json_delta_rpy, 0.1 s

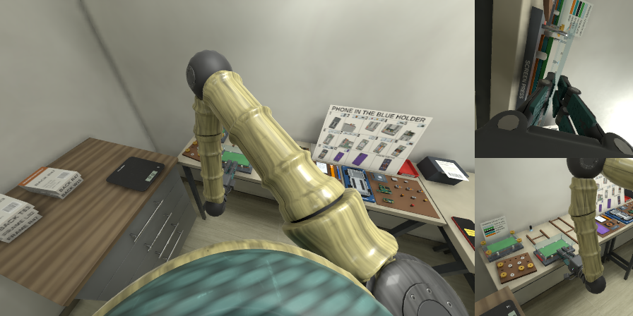R 643 -175 59, 81 -58 4, -3 2 100, 8. Base. Head -19 46. Camera 127 -27 664, 66 -23 -72, -33 -95 0

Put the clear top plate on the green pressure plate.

{"arm": {"position": {"x": -0.4, "y": 0.2, "z": -3.1}, "grip": 0.05}}
